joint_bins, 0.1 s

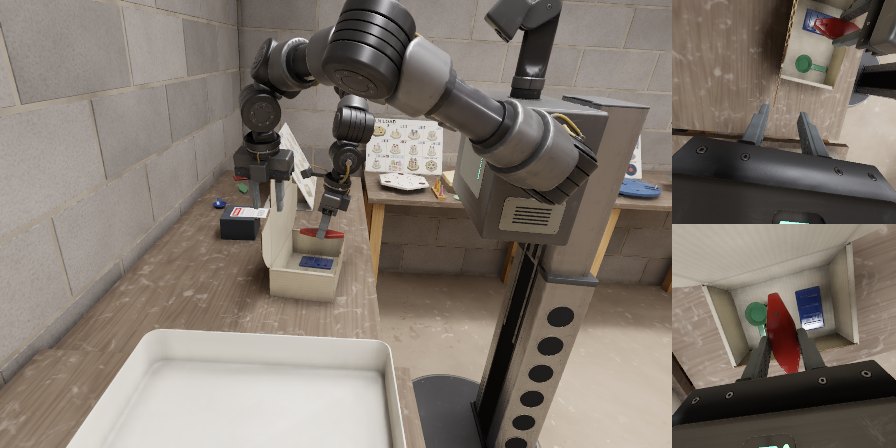R joints 106 -3 -111 105 -69 -2 18, 483 0 142, 23 -1 -97, -4 -100 0, 37. L joints 120 23 -119 88 -63 33 -114, 583 168 273, -1 -21 -98, -100 3 0, 40. Torso joints 714. Base. Camera 378 933 581, 7 -91 -41, -99 -10 5

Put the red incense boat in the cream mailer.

118 126 122 120 132 121 122 53 128 128 128 129 128 127 129 92 129 128 128 128
